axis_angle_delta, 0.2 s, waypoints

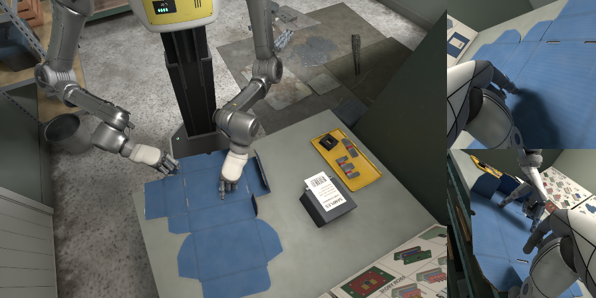R 498 -159 35, 17 29 -94, 48 81 34, 34, tips 14 15 123, 16 83 124, 7 47 80, -11 43 71. L 591 41 14, 1 -1 -100, -83 55 -1, 75, tips 9 11 133, 16 -112 134, 7 -47 80, -11 -44 71. Base. Camera 896 -21 766, -51 9 -86, 22 97 -3

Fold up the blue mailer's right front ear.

right position: -0.3 3.1 3.0; rotation: 0.97 -0.20 -0.13 0.2; gripper: 1.7; thumb: 0.1 0.6 -0.1; index: 0.0 0.0 0.0; middle: 0.0 0.0 0.0; ring: 0.0 0.0 0.0
left position: 0.0 0.1 -0.5; rotation: -0.86 -0.38 0.33 0.5; gripper: 7.2; thumb: 0.0 -0.3 0.1; index: 0.1 0.0 0.0; middle: 0.0 0.0 -0.1; ring: 0.0 0.0 0.0
base: 0.0 0.0 0.0
